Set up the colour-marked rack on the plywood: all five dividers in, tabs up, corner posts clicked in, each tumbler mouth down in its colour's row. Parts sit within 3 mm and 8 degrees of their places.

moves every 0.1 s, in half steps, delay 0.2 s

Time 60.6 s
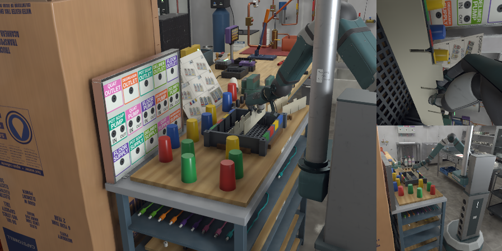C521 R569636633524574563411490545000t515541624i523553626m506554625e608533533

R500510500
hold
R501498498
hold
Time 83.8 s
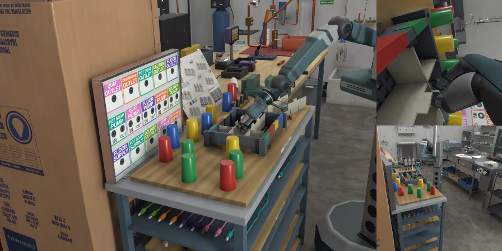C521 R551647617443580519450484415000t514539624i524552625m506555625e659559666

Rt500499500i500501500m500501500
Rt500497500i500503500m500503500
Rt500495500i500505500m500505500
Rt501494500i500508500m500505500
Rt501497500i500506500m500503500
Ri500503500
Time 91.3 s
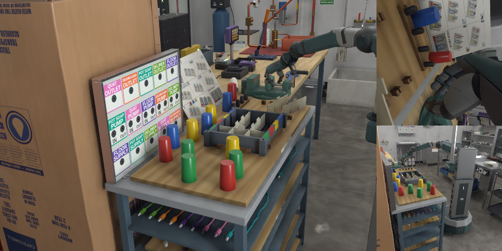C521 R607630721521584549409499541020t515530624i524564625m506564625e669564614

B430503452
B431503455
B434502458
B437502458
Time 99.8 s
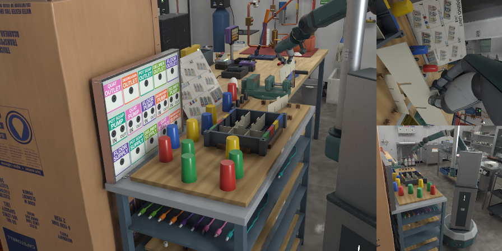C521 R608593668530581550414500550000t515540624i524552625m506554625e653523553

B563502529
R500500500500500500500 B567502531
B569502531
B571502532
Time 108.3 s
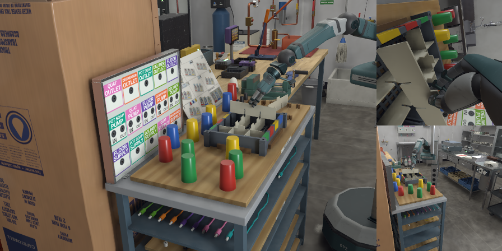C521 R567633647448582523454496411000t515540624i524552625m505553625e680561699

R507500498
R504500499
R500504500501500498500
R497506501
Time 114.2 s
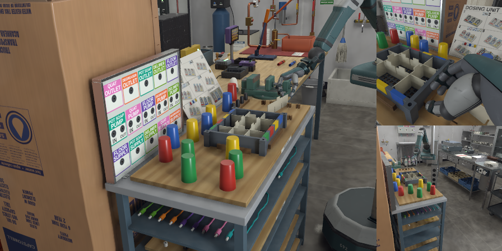C521 R609630669478576439405497531020t515529624i524564625m506565625e701526715

hold
hold
hold
B499500496
B495500484
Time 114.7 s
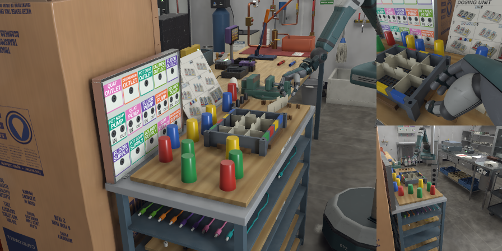C521 R610630670477574437406500534020t515529624i524564625m506565625e702525716

B489500467
R501500503 B483501451
B479501440
B477501436
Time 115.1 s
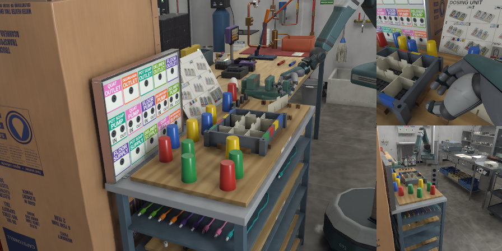C521 R608630680471574440409500542020t515529624i524564625m506565625e704525717

B477501435
B479501438
B482501446
B486501459
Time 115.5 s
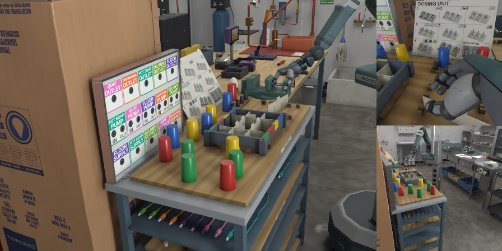C521 R608630701460574446419500559020t515529624i524564625m506565625e708525719

B492500476
R500500500
R500500500
hold
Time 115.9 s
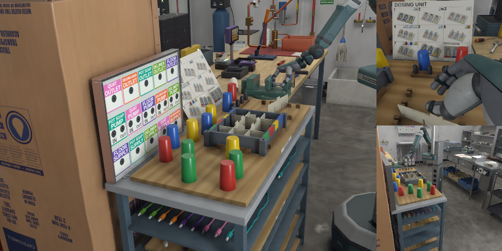C521 R608630710456574450424499566020t515529624i524564625m506565625e710525720

hold
R501520498
R500542500
R500550500501500498500
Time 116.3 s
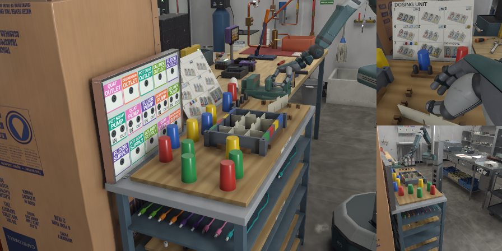C521 R608632710456574450424500565020t515529624i524564625m506565625e709526720

R500542500
R503524499
hold
R500500500
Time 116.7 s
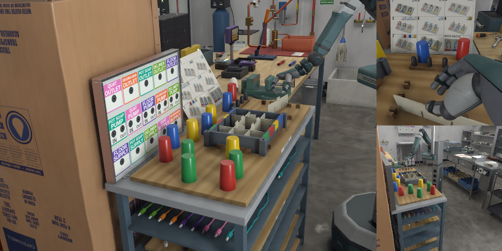C521 R608641710457575450424500565020t515529624i524564625m506565625e704530720

hold
R500502500
R500516500
R499530502
R499536502
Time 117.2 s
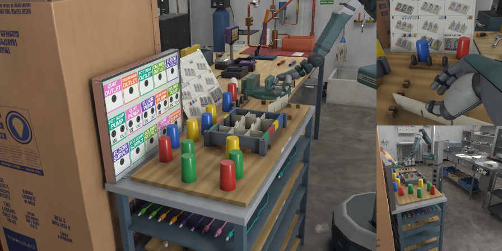C521 R608642710457575450424500565020t515529624i524564625m506565625e703531720

R500534500
R500520500
R500506500
hold
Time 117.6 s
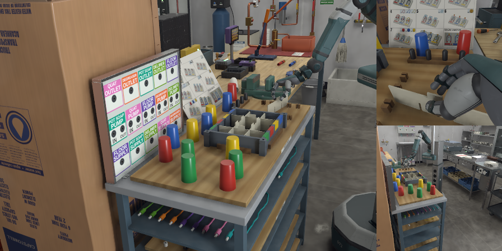C521 R608648710457575450424500565020t515529624i524564625m506565625e699535720

Rt500504500i500495500m500496500
hold
Ri500495500m500496500
Rt500503500i500495500m500496500
Rt500503500i500495500m500496500
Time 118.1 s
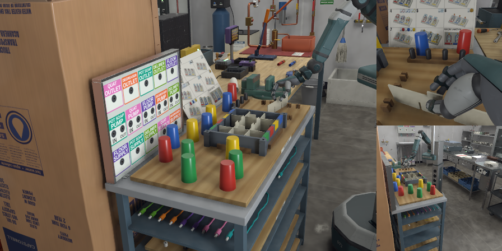C521 R608649710457575450424500565014t515532624i524561625m506562625e699536720

Rt500503500i500495500m500496500
Rt500503500i499494500m500495500
Rt500503500m500495500
Rt500503500m500495500
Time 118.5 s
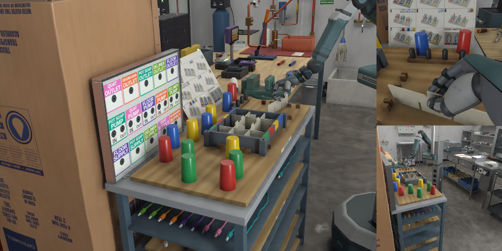C521 R608649710457575450424500565005t515536624i524554626m506556625e699536720

Rt500502500m500500499
Rt501506498i499496498m500499498
Rt501511496i499493497m499497497
R500498500t501512495m499496498
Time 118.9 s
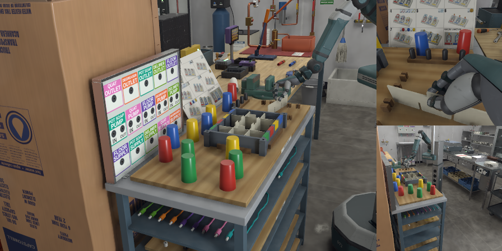C521 R608649710457575450424500565001t515537624i524552626m507553625e699536720

R500484500m499495498
R500468500t501511496i498493497
R502452501
R502438501
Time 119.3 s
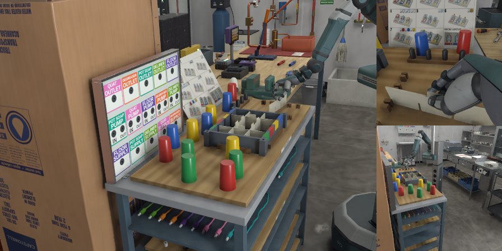C521 R608647710457575450424500565000t515538623i525551625m506552624e701533720

R500420500
R497408503
R481418525500506500500
R461438552497510501500
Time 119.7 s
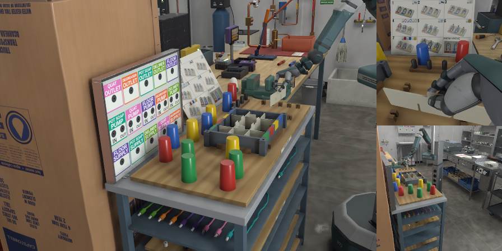C521 R608632710457575450424500565000t515538623i525550625m506552624e711525720

R449466571497514501500
R447488575499514502500
R454496567499512504500
R466498552499510502500
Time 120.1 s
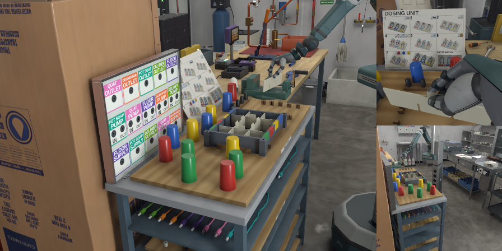C521 R600621722452574452430500571000t515538623i525550625m506552624e711525725

R482498530
R496500513
hold
R502500501499500502500
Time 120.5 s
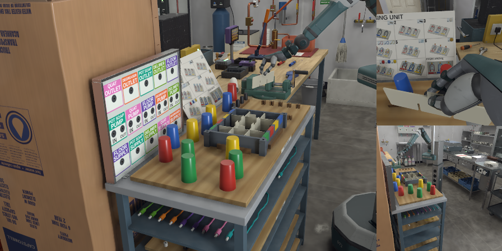C521 R593621730449573455434500575000t515538623i525550625m506552624e708527727

hold
hold
R500498500500500500500
B498500499
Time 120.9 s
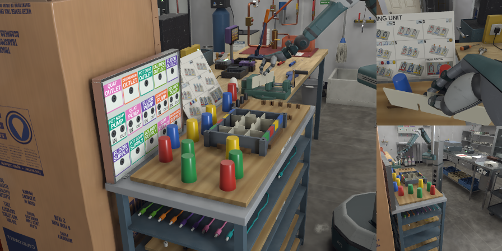C521 R593621731449573455434500575000t515538623i525550625m506552624e708527727

B495500497
B491500495
B488500492
B484500489
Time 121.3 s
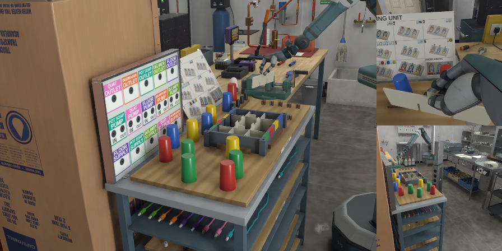C521 R594620730448573455434500575000t515538623i525550625m506552624e708527725

B480500487
B477500485
B474500483
B470501481
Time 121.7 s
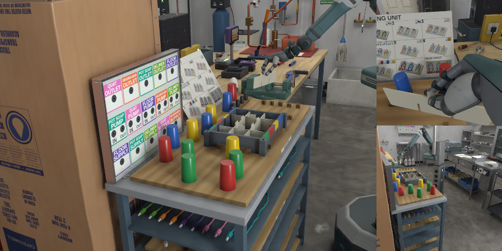C521 R596620727447573457437500577000t515538623i525550625m506552624e711527719

B466501479
R502500501 B464501479
B460501477
B457501475
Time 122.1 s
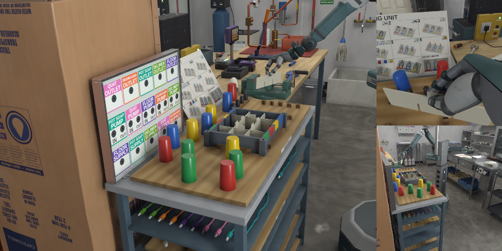C521 R601620724444573460442500581000t515538623i525550625m506552624e714527709

B455501473
B452501472
B449502470
B446502468
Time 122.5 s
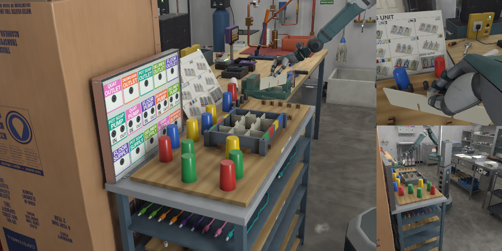C521 R606621718441573465448500586000t515538623i525550625m506552624e718527694

B443502468
B441502467
B438502464
B437502463
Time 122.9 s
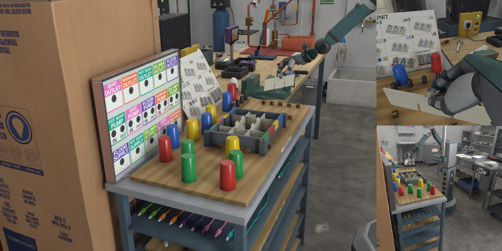C521 R611621711439573470456500590000t515538623i525550625m506552624e720527680

B435503462
B433503461
B431503461
B430503460
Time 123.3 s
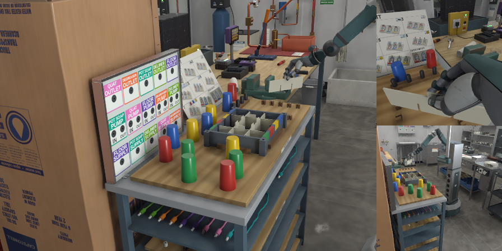C521 R617621702435573478467500594000t515538623i525550625m506552624e722527658

B429503459
B427503459
B426503457
Rt502512496i497493497 B425503456
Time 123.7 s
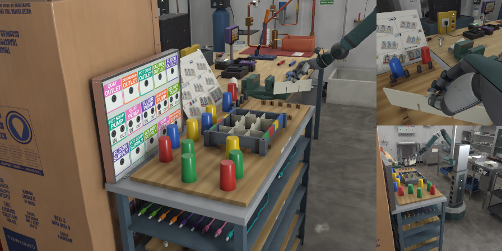C521 R622621688433573487480500598000t515538623i525550625m506552624e719527627

B424503456
B424503456
B423504455
B423504455
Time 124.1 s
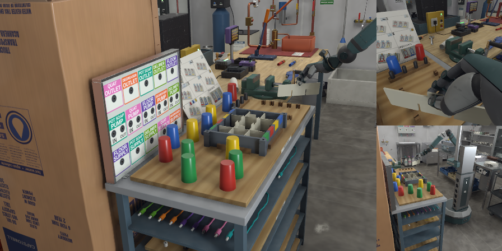C521 R626620675432573496494500600000t515538623i524550625m506552624e714527602

B423504457
B424503458
B424503457
B425504456
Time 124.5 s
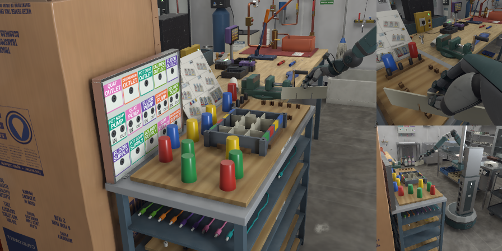C521 R628621662432573505508500600000t515538623i524550625m506552624e705527577

B424504455
B426503458
R500500500 B427503459
B428503458
